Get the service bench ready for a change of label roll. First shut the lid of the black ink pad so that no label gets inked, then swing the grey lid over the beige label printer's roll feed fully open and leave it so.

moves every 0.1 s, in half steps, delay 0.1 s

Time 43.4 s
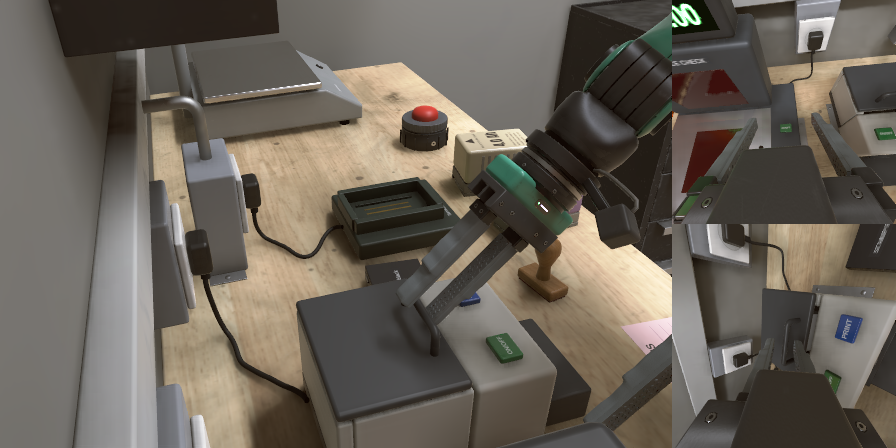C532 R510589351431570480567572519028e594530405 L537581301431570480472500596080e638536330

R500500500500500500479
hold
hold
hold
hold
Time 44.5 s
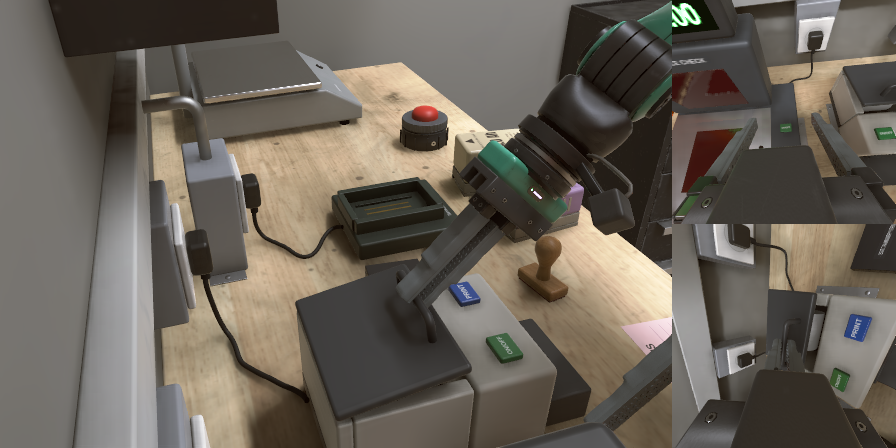C532 R508584351433571481569570519008e592529404 L537581301431570480472500596080e638536330

R433440482
R427450480500498500500
R431464480504498496500
R444476482505500491506
R465486490
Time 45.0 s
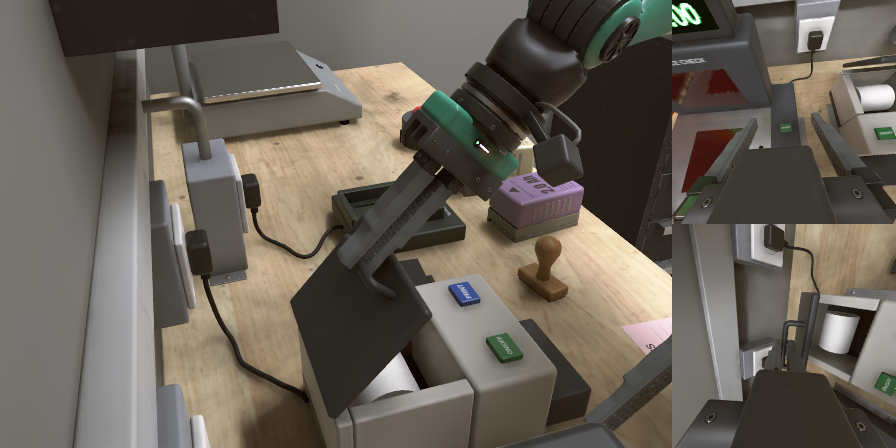C532 R495572347433571480569570519008e582522398 L537581301431570480472500596080e638536330

R483494494502498496500
R496498498
R502496500498498502500
R512482503496500515500
R527464507493500525500
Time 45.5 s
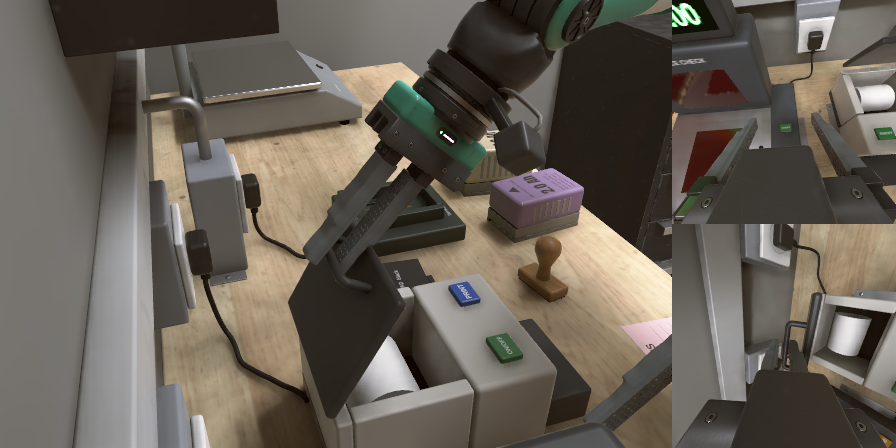C532 R490571345435574481571567520014e577517395 L537581301431570480472500596080e638536330

R542456513492500531500
R550462516491500529500
R558490517
R563524519497500510500
R550554514
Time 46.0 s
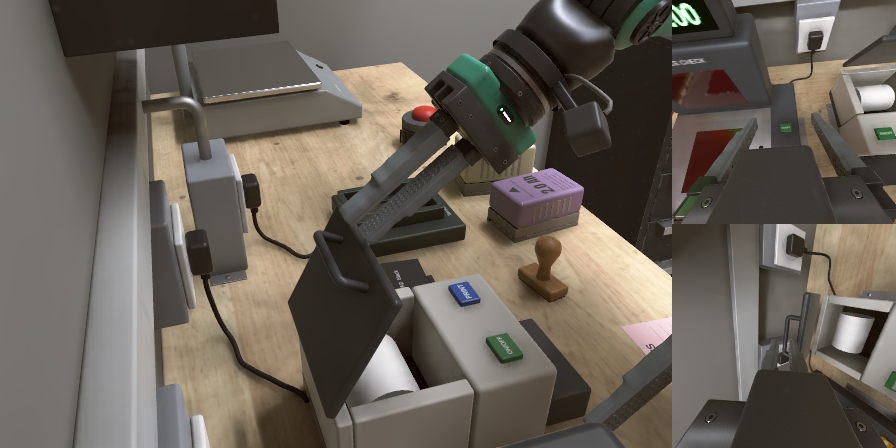C532 R498564348423560477558580517014e590528403 L537581301431570480473500596080e638536330

R527568509
R487558495
R456536487
R435512481
R429496480
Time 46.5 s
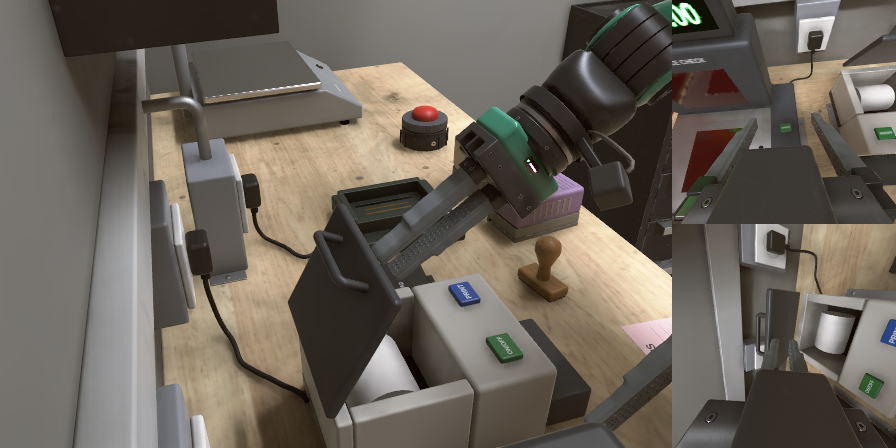C532 R502575349422559477556581516014e593529405 L537581301431570480472500596080e638536330

R429492480
R431492480
R442496483
R458498487
R477500493
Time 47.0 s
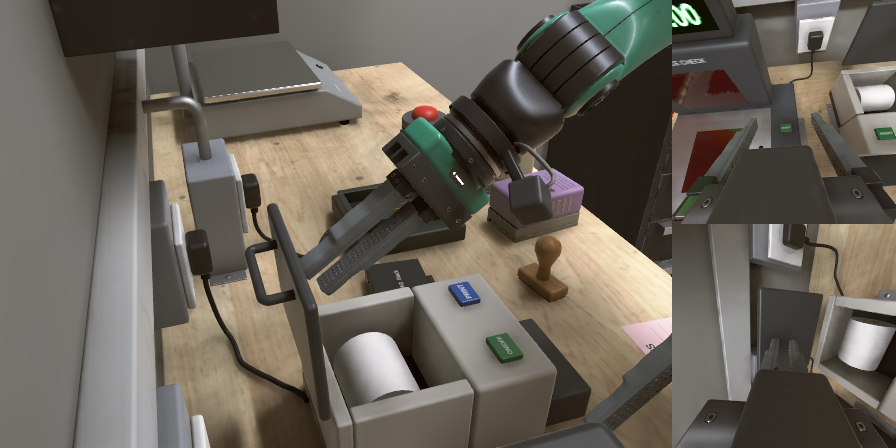C532 R487574345422559477556581516014e580520396 L537581301431570480472500596080e638536330

hold
hold
hold
R504500502500502500500
R517498506500502500526
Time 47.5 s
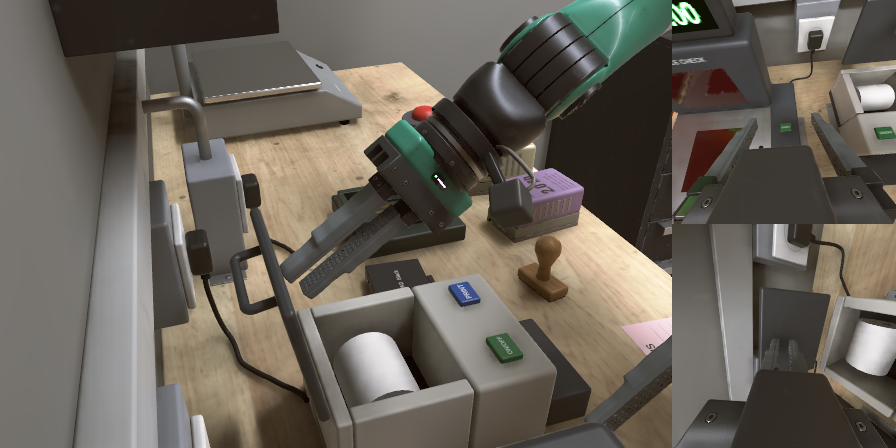C532 R485574344422559477556581516014e577517394 L537581301431570480472500596080e638536330

R546496513
R575494521500500498540 L500500500
R594492525500500500540
R592490528500500500536
R573492522
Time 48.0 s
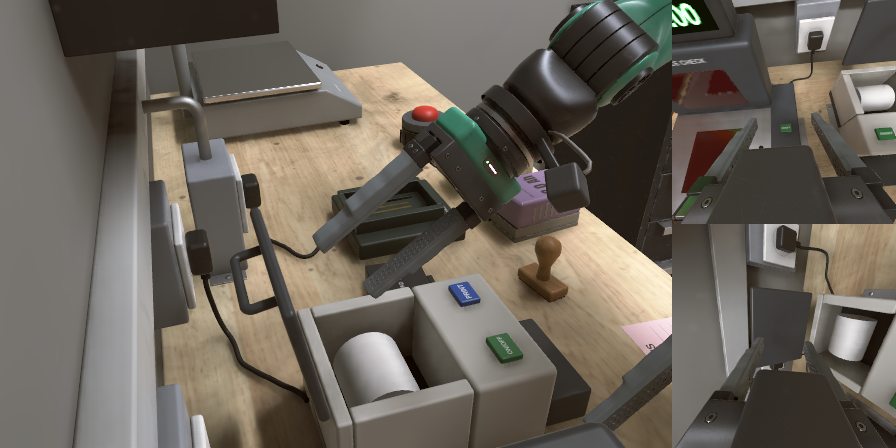C532 R497573347422559478557581516066e587526401 L537581301431570480473500596080e638536330

R548494515
R525496507
hold
hold
hold
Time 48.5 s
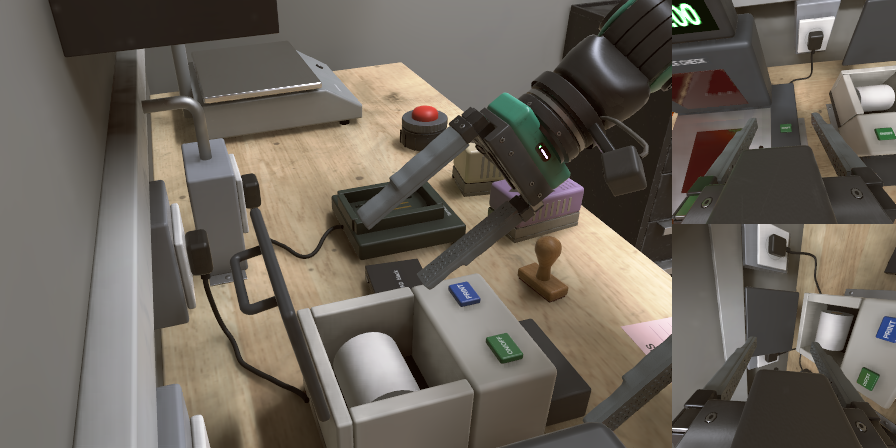C532 R505572350422559478557581516080e596531406 L537581301431570480472500596080e638536330

hold
hold
hold
hold
hold
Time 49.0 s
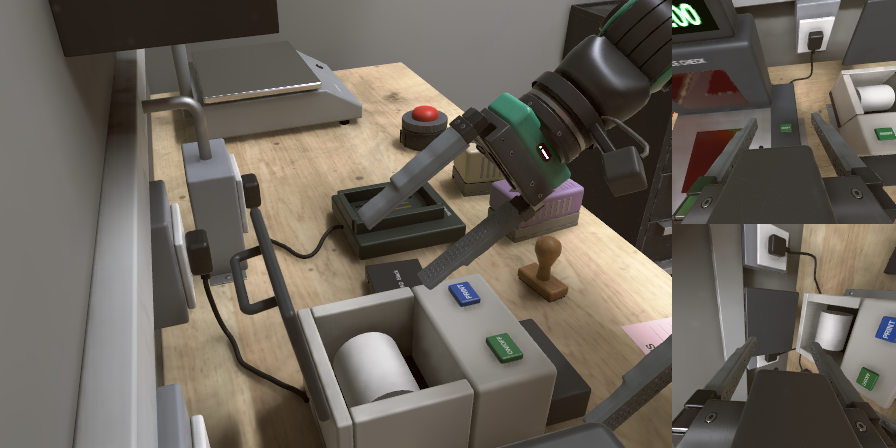C532 R505572350422559478557581516080e596531406 L537581301431570480472500596080e638536330

hold
hold
hold
hold
hold
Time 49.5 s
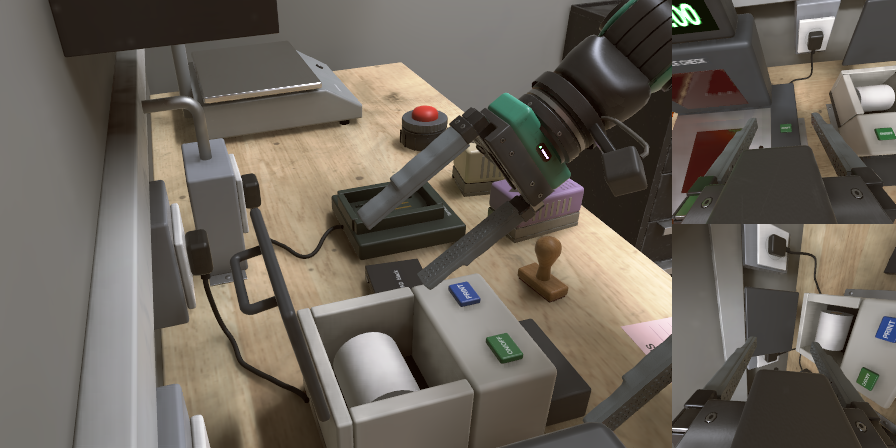C532 R505572350422559478557581516080e596531406 L537581301431570480472500596080e638536330

done
